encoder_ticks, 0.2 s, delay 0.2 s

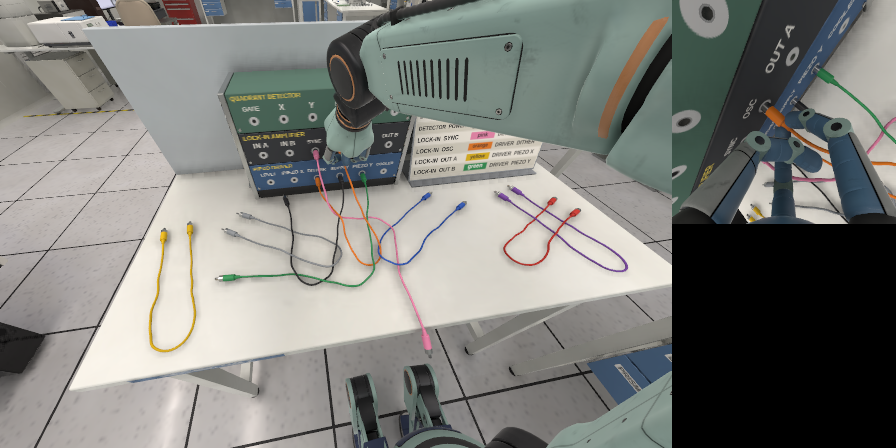R joints -19 -6 95 -21 45 -153, 544 115 996, 57 0 -82, -82 -1 -57, 17, tips 0 29 108, 9 5 144, -9 4 144. Torso joints 36. Base. Head -9 49. Camera 96 198 1276, 65 -10 -75, -15 -99 0
1828,1984,3131,1815,2563,310,17,0,29,108,9,5,144,-9,4,144,36,0,0,2048,1950,2603

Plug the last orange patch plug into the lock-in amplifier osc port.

1829,1986,3130,1814,2561,310,31,0,29,109,17,9,145,-17,10,145,36,0,0,2048,1948,2603
